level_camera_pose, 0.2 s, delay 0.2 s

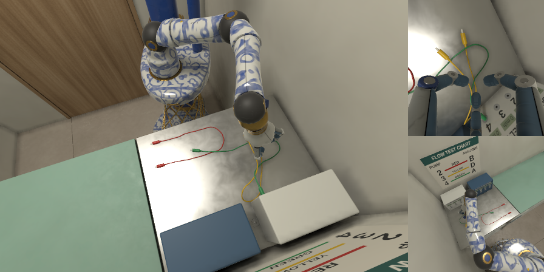R 176 632 266, 35 94 4, 62 -20 -76, 30, tips 0 -23 133, 20 12 133, -20 12 132. Base. Camera 731, -4 90 43, 100 4 0
R544658317535594504562480424030t500500500i500500500m500500500 B500500500

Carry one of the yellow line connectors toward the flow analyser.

R548664328528594520592480466031i500500499m499500501
